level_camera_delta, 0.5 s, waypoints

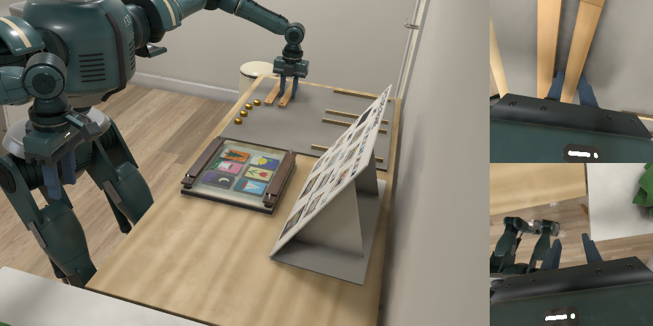R -292 529 787, 2 100 1, -25 2 -97, 40. L 194 682 1648, 0 100 -1, 96 0 -29, 28. Base. Camera 1504, 4 51 86, 100 -7 0

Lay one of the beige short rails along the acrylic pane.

R500500500500500500501 L500477499501500500472 B500500501
